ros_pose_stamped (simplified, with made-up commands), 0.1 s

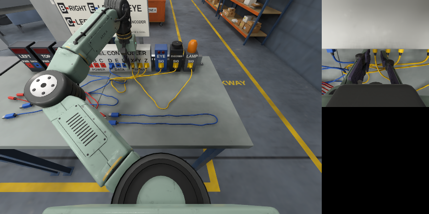R 811 158 72, 14 0 -99, 0 -100 0, 28. Base. Head 0 52. Camera 232 0 428, 62 0 -78, 0 -100 0
pose: {position: {x: 0.8110, y: 0.1581, z: 0.0720}, orientation: {x: -0.998, y: 0.001, z: -0.068, w: 0.000}}
gripper: {position: 0.0279}
base: {forward: 0.0000, left: 0.0000, turn_left: 0.000}
head: {pan: 0.000, tilt: 0.902}

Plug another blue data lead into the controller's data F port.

pose: {position: {x: 0.7860, y: 0.1611, z: 0.1170}, orientation: {x: -0.997, y: -0.043, z: -0.068, w: 0.003}}
base: {forward: 0.0002, left: 0.0000, turn_left: 0.000}
